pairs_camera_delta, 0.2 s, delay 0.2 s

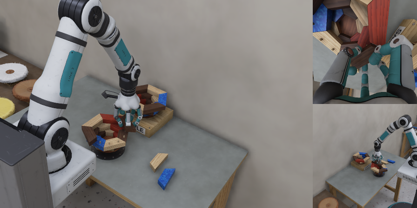R -126 76 1478, -8 81 58, 90 -19 39, 43, tips 0 -26 152, 26 -8 108, 18 25 150, -18 25 150, -25 -9 108. Base. Camera 1048, 8 -81 -58

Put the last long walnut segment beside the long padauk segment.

position x=-6 y=+5 z=+1 grip=-15 thumb thumb_x=+0 thumb_y=+4 thumb_z=-1 index index_x=+0 index_y=+0 index_z=+0 middle middle_x=-1 middle_y=-2 middle_z=-1 ring ring_x=+0 ring_y=-2 ring_z=-1 little little_x=+0 little_y=+0 little_z=+0 | base forward=+0 left=+0 turn_left=+0.0
